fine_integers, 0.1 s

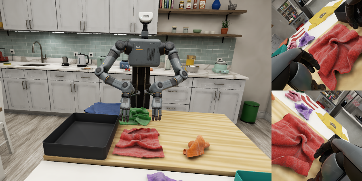R 576 -181 881, 2 -1 -100, 98 -18 2, 54, tips 17 11 124, 27 82 125, 6 82 125, -16 82 121. L 579 13 885, 3 1 -100, -98 18 -3, 39, tips 17 -21 123, 26 -75 125, 6 -78 124, -15 -76 121. Base. Camera 1638 -246 1388, -95 11 -28, 10 99 3
57596,-18105,88072,23981,19956,98,5404,1676,1139,12367,2672,8173,12488,560,8213,12453,-1572,8199,12107,57858,1276,88467,-19865,23868,-165,3903,1722,-2087,12313,2611,-7513,12464,560,-7766,12438,-1520,-7617,12092,0,0,0

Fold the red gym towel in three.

58753,-18041,85848,23926,19912,300,5524,1680,1106,12365,2669,8240,12488,560,8235,12455,-1568,8251,12108,58271,1267,86004,-19742,23709,-550,3516,1684,-2041,12338,2627,-7186,12464,560,-7280,12438,-1531,-7239,12091,12,0,-4
